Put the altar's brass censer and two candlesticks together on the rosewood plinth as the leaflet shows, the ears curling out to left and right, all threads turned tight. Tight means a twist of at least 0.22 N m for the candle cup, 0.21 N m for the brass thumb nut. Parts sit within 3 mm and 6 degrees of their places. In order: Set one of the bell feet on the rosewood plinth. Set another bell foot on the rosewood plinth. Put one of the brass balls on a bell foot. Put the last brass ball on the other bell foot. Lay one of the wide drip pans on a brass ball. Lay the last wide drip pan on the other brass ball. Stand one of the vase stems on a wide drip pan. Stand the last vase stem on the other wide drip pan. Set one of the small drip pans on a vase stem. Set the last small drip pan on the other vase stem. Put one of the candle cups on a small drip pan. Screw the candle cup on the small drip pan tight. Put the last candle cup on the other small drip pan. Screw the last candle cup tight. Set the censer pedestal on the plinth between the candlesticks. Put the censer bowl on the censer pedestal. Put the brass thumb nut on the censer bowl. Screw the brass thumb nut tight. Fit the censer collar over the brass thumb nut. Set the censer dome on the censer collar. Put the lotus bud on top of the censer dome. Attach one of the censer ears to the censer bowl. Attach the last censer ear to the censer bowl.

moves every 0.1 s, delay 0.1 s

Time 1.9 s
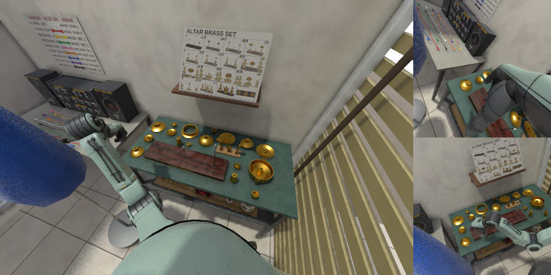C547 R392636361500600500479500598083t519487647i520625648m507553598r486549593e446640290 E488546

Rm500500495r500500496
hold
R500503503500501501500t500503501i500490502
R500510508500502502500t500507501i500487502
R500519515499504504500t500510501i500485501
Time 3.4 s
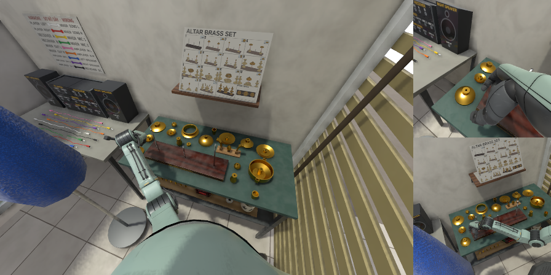C547 R391673390466594503513501599041t520513649i520594650m508552590r487549579e459646292 E488546

R492532523504509509500t500503500i500499500m500500501r500500501
R493524517503507507500t501515498i501485498m500500498r500501498
R494514509502505504500t500501500i500501500m500501500r500501500
R496506504502503502500t500502500i500502500m500500501
Rt500495501i499509501r500499501
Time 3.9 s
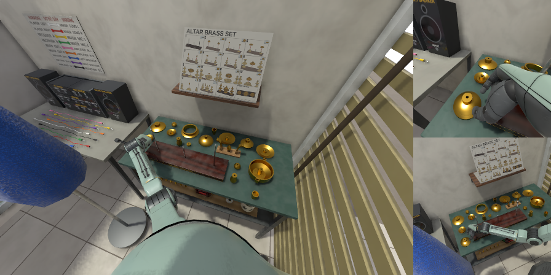C547 R387690403453587514529501596024t520525648i520584649m508552588r487549578e458643295 E488546

Rt500498500
R500500500
hold
hold
hold
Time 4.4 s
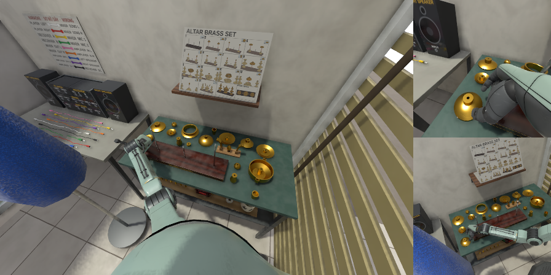C547 R386691404453587515530500595033t520520649i520592650m508552590r487548579e457643295 E488546

R494504502t500504500i500497500
R487508505500500501500t500506500i500495500
R484511506i500495500
R485512505t500504500i500495500
R488510504t500503500i500495500
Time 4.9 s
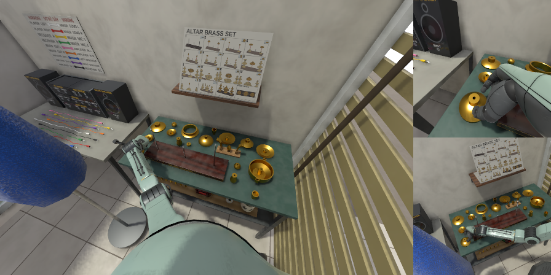C547 R381695406452586515530500595025t520526649i520588650m508552590r487548579e454639297 E488546

R491507503t500503500i500495500
R494505502t499504500i500495500
R496504501i500495500
Rt500504500i501495500
Rt500504500i500499500
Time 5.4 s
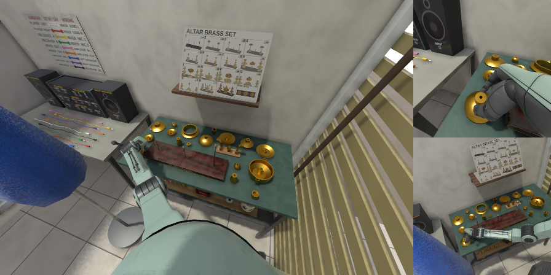C547 R377698407452586515530500595018t519530649i520582650m508552590r487548579e449633301 E488546

Rt500504500
Rt500504500
Rt501504499i501493499m500500499
Rt501510497i502485496m500500496r500501497
Rt501511497i502484496r500500496
R500500500t501512497m500500496
Rt501513497i502486497m500500496r500500497
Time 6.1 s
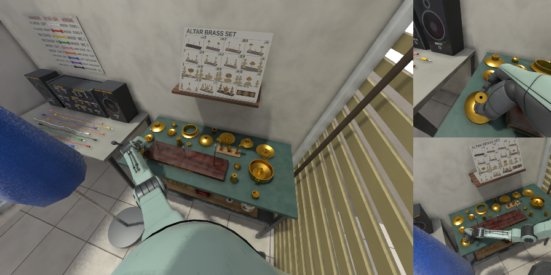C547 R377698407452586515530500595013t520534648i521579650m508552586r487548576e449633301 E488546

Ri502485496m500500496r500500497
R500499500t501514496m500500496r500500497
R501492500t501515496m500500496r500501497
R502482499500501500500i502484496m500500496r500501497
R506469499500503500500t502517495i503482495m500500496r500501497
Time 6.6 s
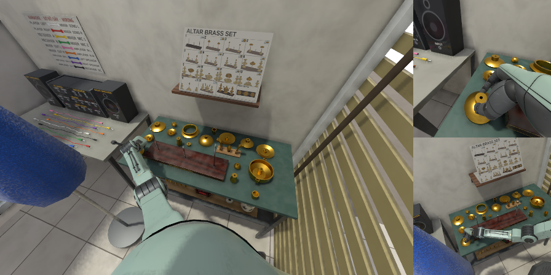C547 R377697407452587515531500595013t519534648i520579650m508553580r487549572e450633301 E488546

R509458498500505500500t502520495i503480494m500501497r500501497
R512452498500505500500t503522494i504478493
R512449499500505500500t503522493m500501499r500501498
R512449499500505500500i504477492r500502499
R512449499500505500500
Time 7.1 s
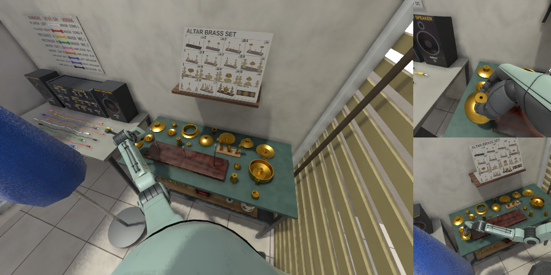C547 R383673406454586520539500592012t519535648i521579650m508554576r487551568e452638298 E488546

R513448499500506500500
R514448499500506500500
R516449498500506500500
R519450499499506499500
R524453499499506499500
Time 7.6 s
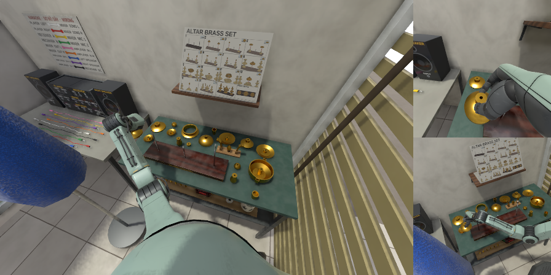C547 R391646405456586525549500587013t519534648i521578650m508554576r487552568e451636299 E488546

R530457498500506500500
R538468497500506500500
R543481497500506500500
R541497497500505500500t505522493i503478493
R532508497500504499500
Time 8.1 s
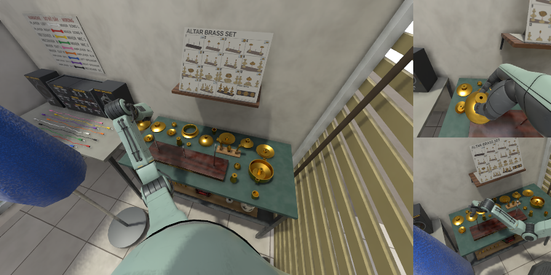C547 R409630404459586530559500581013t519534648i521578650m508554576r487552568e454635303 E488546

R520512498
R508509499
R502504500500501500500
R501500500
hold
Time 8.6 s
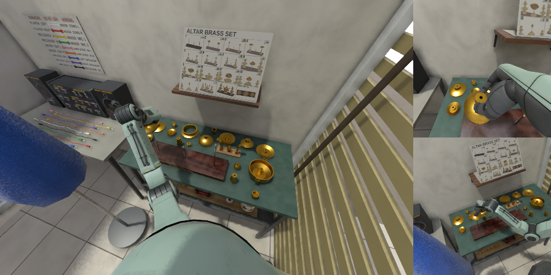C547 R417635404460586531561500579013t520534648i521578650m508554576r487552568e460640300 E488546

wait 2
R501499500
R501501501
R501502502
R500502502
R500502501
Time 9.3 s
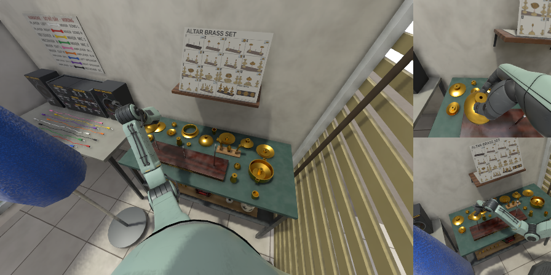C547 R417636404460586531561500579013t520534648i521578650m508554576r487552568e460640301 E488546

R500503500
R501504499t502522493
R501505499
R500504499
hold
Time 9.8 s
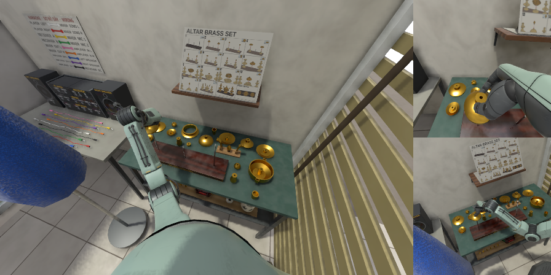C547 R417638405460586531561500579013t520534648i521578650m508554576r487552568e460641300 E488546

R500496500
hold
hold
hold
hold
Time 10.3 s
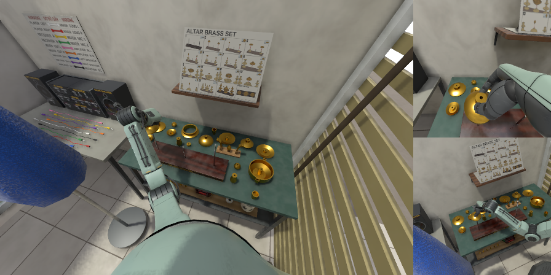C547 R417638405460586531561500579013t519534648i521579650m508554576r487552568e460640300 E488546

R500498499
R500503499
R500511499
R500524499
R499536499
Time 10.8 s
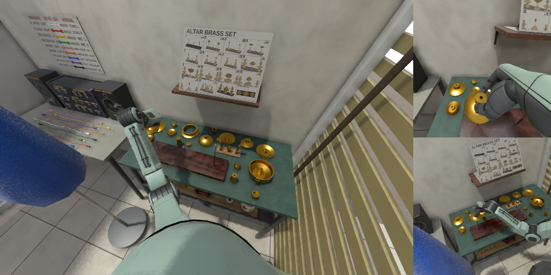C547 R417641405460586531561500579013t519534648i521579650m508554576r487552568e461641299 E488546

R499546499
R499550499
R500552499
R500553498
R500551498
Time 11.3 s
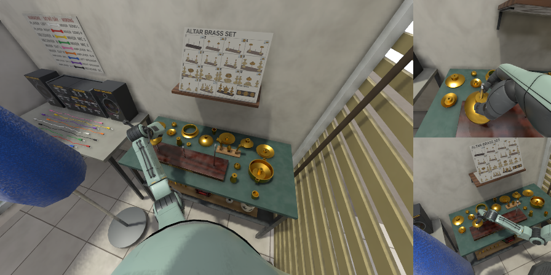C547 R417665405460587531561500579012t519535648i521579650m508554576r487552568e465649292 E488546

R500546499
R500537498
R500525498
R500514499
hold
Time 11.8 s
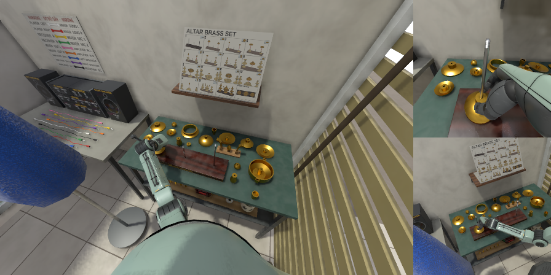C547 R417688405460586531561500579012t519535648i521579650m508554576r487552568e467652287 E488546

hold
hold
R500500499t502511497i501488497
Rt500499500i500499500
R500500499i500501500
hold
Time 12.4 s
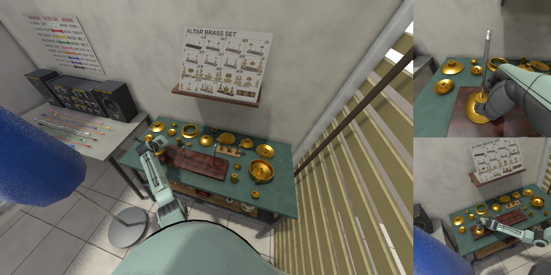C547 R417690405460586531561500579013t519534648i520579650m508554576r487552568e468652287 E488546

R500500499t500499500i500500499
R501500499
R506496495t500495500i500503500m500500501r500500501
R512492490t500492500i499507500m500499506r500498505
R518488487t500489500i499511499m500500507r500497508
R524485487i499508500m500500507r500497508
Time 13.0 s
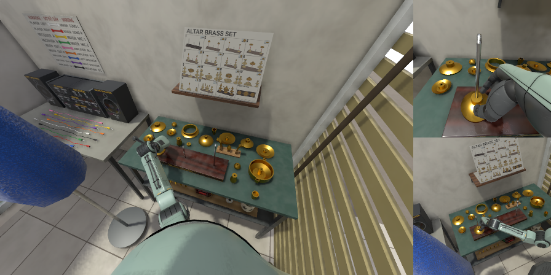C547 R420687402460586531561500579024t519527648i520587650m508553580r487551571e469654285 E488546

R531480494500501500500t501495500i500504500m500500507r500499506
R538476503500502500500m500499506r500500504
R542476510500502500500
R544478514499502500500m500500502
R546480515499502499500
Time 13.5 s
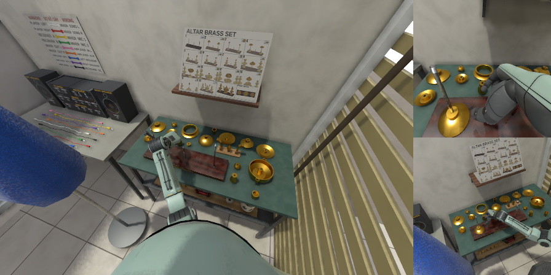C547 R440675402461586532563500577033t520521648i519593650m508552589r487549579e477658283 E488546

R547483515500502499500
R548486514500502500500r500499501
R549487513500502500500
R549489512500502500500
R550492511500502500500
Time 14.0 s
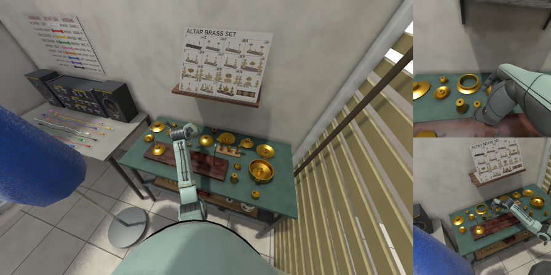C547 R466667410462586533566500575033t520520648i520593650m508553589r487548580e486656289 E488546

R550494510500502500500
R551496509500502499500
R551497508501502499500
R551498507501502500500
R551500505500502500500
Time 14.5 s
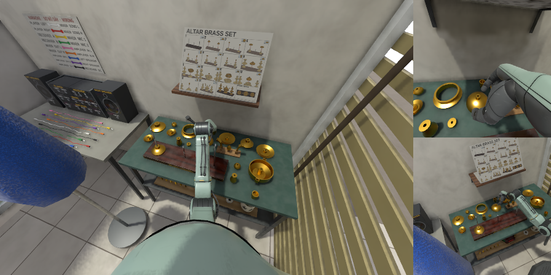C547 R494664415463586535568500573033t520520648i520593650m508553589r487548580e496654293 E488546

R552502504
R552503503500502500500
R552504502
R551505501500502499500
R551507500
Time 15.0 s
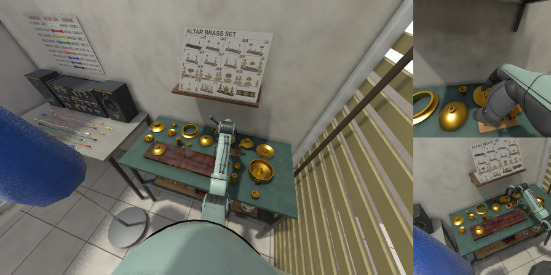C547 R523666417464586535570500571033t520520648i520593650m508553589r487548580e508652295 E488546

R551508499
R552509498501502500500
R551511497
R550513497
R549513497500502499500
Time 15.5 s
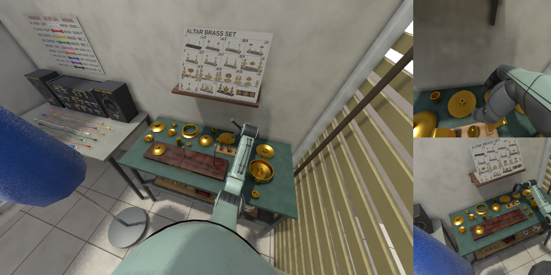C547 R552671416464586536571500570033t520520648i520593650m508553589r487548580e520649296 E488546

R548516496
R548518496
R546521496500502500500
R537524500
R525526503
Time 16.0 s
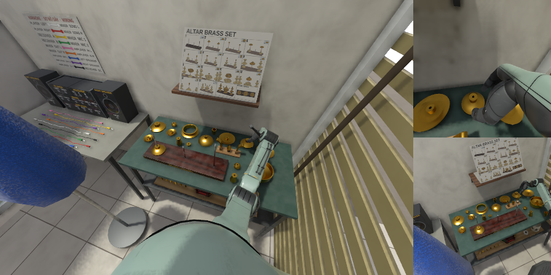C547 R578682415465586536573501568033t520520648i520593650m508553589r487548580e532643297 E488546

R511520505
R500512506500501499500
hold
R498501501
hold
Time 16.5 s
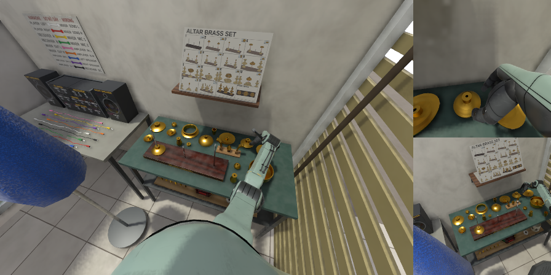C547 R582689417466586537574500568033t520520648i520593650m508553589r487548580e536639300 E488546

hold
hold
R495505508t500503500i500497500
R491511516t500504500i500495500
R490513519500501499500t500504500i500495500
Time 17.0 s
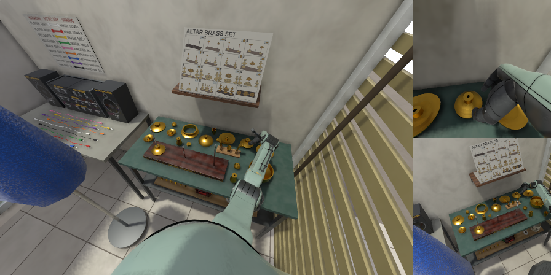C547 R581691420466586537574500568031t520522648i520591650m508553589r487548580e536639301 E488546

R490513516t500503500i500495500
R491510512t500503500i500495500
R494508507t499503500i500495500
R495506505t499503500i500495500
R497504503t500503500i501495500
